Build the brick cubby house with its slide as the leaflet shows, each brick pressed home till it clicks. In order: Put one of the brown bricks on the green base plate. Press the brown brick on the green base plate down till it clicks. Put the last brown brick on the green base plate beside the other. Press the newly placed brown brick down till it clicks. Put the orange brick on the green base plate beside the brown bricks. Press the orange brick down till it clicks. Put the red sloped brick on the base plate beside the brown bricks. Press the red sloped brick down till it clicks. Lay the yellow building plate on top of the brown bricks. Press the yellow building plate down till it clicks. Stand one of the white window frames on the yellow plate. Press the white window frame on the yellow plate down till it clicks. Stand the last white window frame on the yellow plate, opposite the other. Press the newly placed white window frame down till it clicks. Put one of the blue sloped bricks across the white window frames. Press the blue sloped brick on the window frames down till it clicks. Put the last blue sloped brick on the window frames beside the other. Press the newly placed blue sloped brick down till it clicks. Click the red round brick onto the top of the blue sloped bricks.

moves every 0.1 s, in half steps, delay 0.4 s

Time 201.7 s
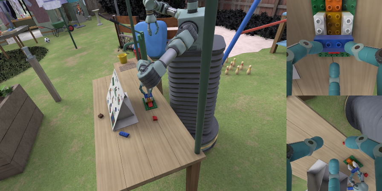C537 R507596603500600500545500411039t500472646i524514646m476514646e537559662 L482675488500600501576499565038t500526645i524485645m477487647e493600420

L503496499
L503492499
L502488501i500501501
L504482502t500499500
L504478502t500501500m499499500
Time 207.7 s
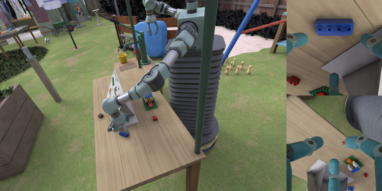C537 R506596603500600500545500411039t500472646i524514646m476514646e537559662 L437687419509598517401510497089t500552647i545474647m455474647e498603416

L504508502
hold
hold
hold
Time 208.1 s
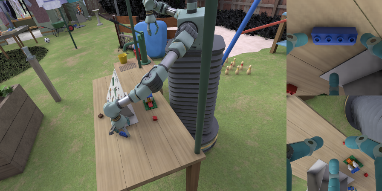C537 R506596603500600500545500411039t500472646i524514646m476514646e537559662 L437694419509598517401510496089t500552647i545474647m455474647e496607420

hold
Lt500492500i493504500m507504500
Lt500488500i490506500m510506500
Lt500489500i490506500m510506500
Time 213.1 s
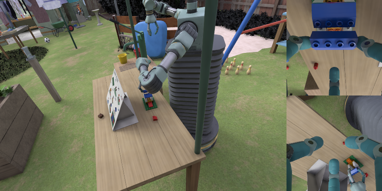C537 R506596603500600500545500411039t500472646i524514646m476514646e537559662 L479671501497599516423508437066t500543647i537478647m469482646e495611423

L501498498
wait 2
L502502501501496503500
L501506503
L501514503502494501500
L501518503
L501520503
L502520501
L503516499
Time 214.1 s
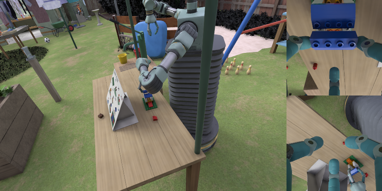C537 R506596603500600500545500411039t500472646i524514646m476514646e537559662 L479672501496599516423508436066t500543647i537478647m469482646e495611423

L503512499
L503510499
L503506499
L503506499
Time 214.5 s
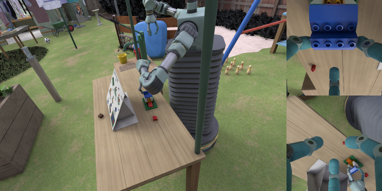C537 R506596603500600500545500411039t500472646i524514646m476514646e537559662 L479675501496599517424508435066t500543647i537478647m469482646e496613423

hold
hold
hold
Lt500496499i497505499
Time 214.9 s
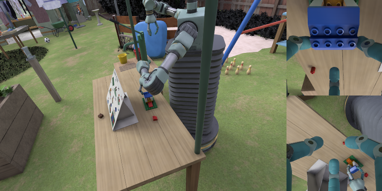C537 R506596603500600500545500411039t500472646i524514646m476514646e537559662 L479677501496599517424508435066t500543647i537478647m469482646e497614423

Lt500499500i499502500
Lt500501500i501500500m499500500
Lt500502500i502499500m498499500
Lt500503500i503499500m496498500
Lt500504500i504498500m496497500
Lt500505500i504498500m491495501
Lt500503500i502499500m492495501
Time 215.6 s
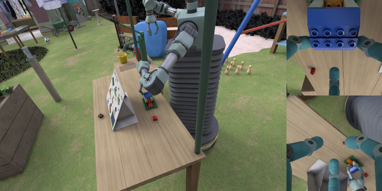C537 R506596603500600500545500411039t500472646i524514646m476514646e537559662 L479677501496599517424508435068t500544647i538477647m468482646e497614423

Li501500500
hold
L502496501
L502490501494500499500
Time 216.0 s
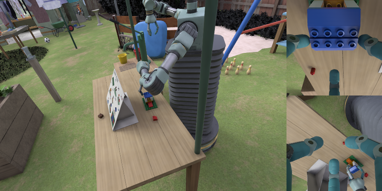C537 R506596603500600500545500411039t500472646i524514646m476514646e537559662 L479678501496599517424508435079t500549647i542475647m461478646e497614423

L501480503487500499500
L501472503479500497500
L500470504476500495500
L500472504476500495500
L503478504480500495500
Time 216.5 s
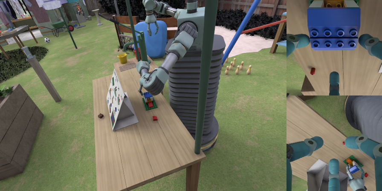C537 R506596603500600500545500411039t500472646i524514646m476514646e537559662 L479677501496599516424508435082t500549647i543475647m458476647e497614423

L502484501
hold
hold
hold
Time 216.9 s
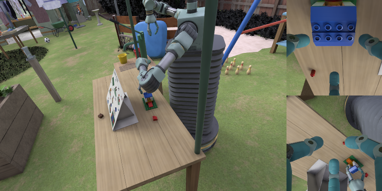C537 R506596603500600500545500411039t500472646i524514646m476514646e537559662 L479674501498600506424502434082t500549647i543475647m458476647e491613429

hold
hold
L503498499t500491500i493504500m507504500
L504498497t500488500i490506500m510506500
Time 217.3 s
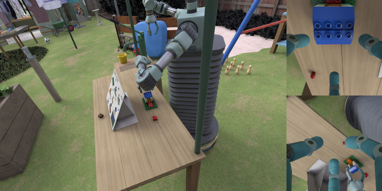C537 R506596603500600500545500411039t500472646i524514646m476514646e537559662 L479672501500600500425500434082t500549647i543475647m458476647e488611431

L505498494t500488500i490506500m511506500
L506498492t500488500i490506500m511506500
L504498491t500489500i490506500m510506500
L504498491t500499500i498501500m502501500
L504498491t500497500i498501500m502501500
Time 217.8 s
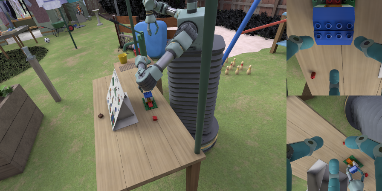C537 R506596603500600500545500411039t500472646i524514646m476514646e537559662 L479672501500600500424500434066t500540647i536479647m465480647e488611431

L504498491i498501499m502501499
hold
hold
L503502499t500499500i499501500
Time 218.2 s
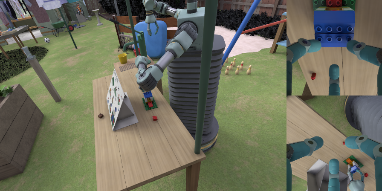C537 R506596603500600500545500411039t500472646i524514646m476514646e537559662 L479672500500600500425500434047t500531647i528484647m473484647e489611430

L502508501i498501501m501500501
L502512501t500499499i500500501m501500500
L502514501t500500499i499501500m501500500
L502516501t500501500
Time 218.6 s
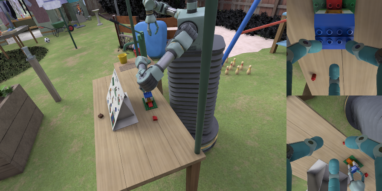C537 R506596603500600500545500411039t500472646i524514646m476514646e537559662 L479672499500600500425500434042t500528647i526485646m475486646e489611429

L502518501
L502522501
L503522499m500501500
hold
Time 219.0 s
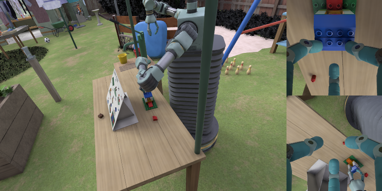C537 R506596603500600500545500411039t500472646i524514646m476514646e537559662 L479674499500600500425500434040t500527646i525486646m476486646e489612429

hold
L501522498501502498500
hold
hold
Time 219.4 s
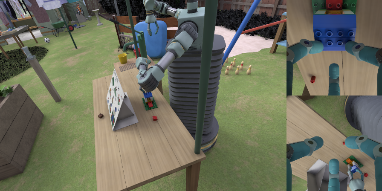C537 R507596603500600500545500411039t500472646i524514646m476514646e537559662 L479675499499600500425499434040t500528646i524486645m476486646e490612430

hold
L503516499
L503512499
L503508499
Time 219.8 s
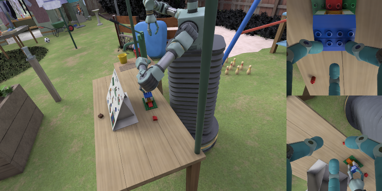C537 R507596603500600500545500411039t500472646i524514646m476514646e537559662 L479675499499600499424499435039t500527645i524486645m476487646e489612430

L503504499
L502500501
L502496501
L502492501
L502488501
L503482499m501500500
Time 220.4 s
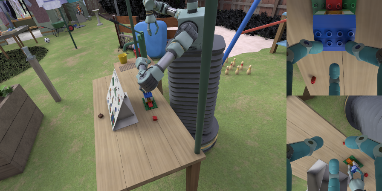C537 R506596603500600500545500411039t500472646i524514646m476514646e537559662 L479675499500600499424499435039t500527645i524486645m476487646e489612430

L503480499t500499500i499500500
L503484499
Li500500501m500500501
hold
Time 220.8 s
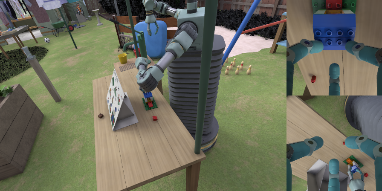C537 R506596603500600500545500411039t500472646i524514646m476514646e537559662 L479674499500600500424500435040t500528646i524486646m476487646e489612430

hold
hold
L503488504t500497500i495503499m504503499
L505480509500502500500t500496500
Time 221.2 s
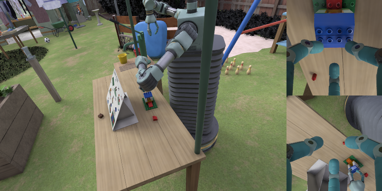C537 R506596603500600500545500411039t500472646i524514646m476514646e537559662 L479672499500600500424500435039t500527646i524486646m477486646e489611430

L508470530500518500500t500496501m504502500
L514470555500536500500t500498500i496502499m504502499
L521484587500558500500t500493497i490505496m510505496
L526504614500574500500t500499500i500500501m501500500
L531528632500586500500m498498501
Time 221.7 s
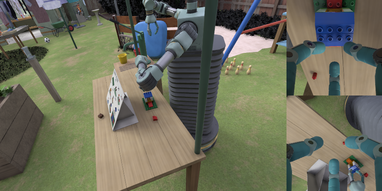C537 R506596603500600500545500411039t500472646i524514646m476514646e537559662 L480670500500600500424500435032t500524646i520488646m479489646e488610430

L533544637500592500500
L533556637499594502500i502499500e456520647
L532562630500592500500e460506647
L529558617500584500500e470500634
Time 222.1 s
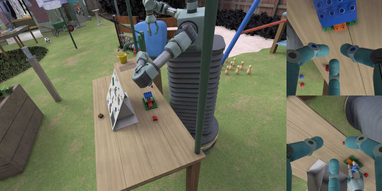C537 R506596603500600500545500411039t500472646i524514646m476514646e537559662 L482669512500600500409500459022t500520646i516491645m485491645e482611440

L524550600502572501500
L518536575502554501500
L514522551502536501500
L509512528502520501500
